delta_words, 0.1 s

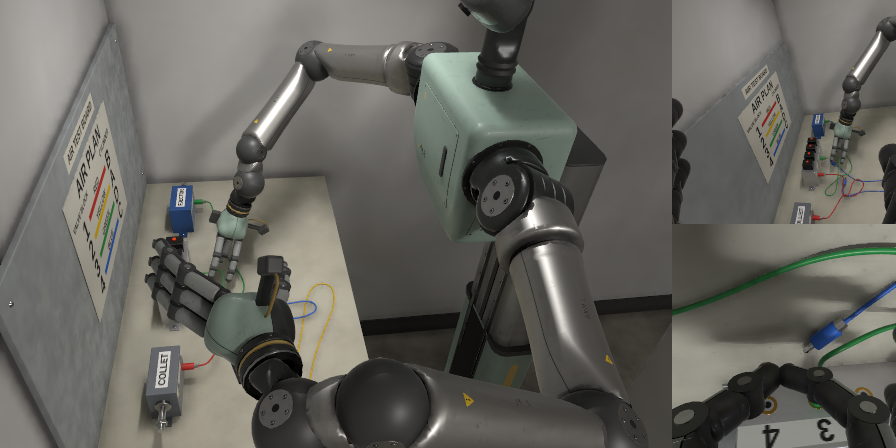R -259 1000 1078, -37 91 -17, 24 -9 -97, 0, tips 0 -10 143, 23 78 145, 0 3 143, -23 78 145. L -109 455 470, -42 10 90, 87 34 36, 126, tips 0 76 145, 23 -74 147, 0 -74 147, -23 -74 147. Base. Camera 1939, 3 63 78, 100 -5 0

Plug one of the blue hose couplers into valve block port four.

R right 4 up 1 near 4 cw 2t500499502i500525484m500504504r500525484 L left 1 B500500500
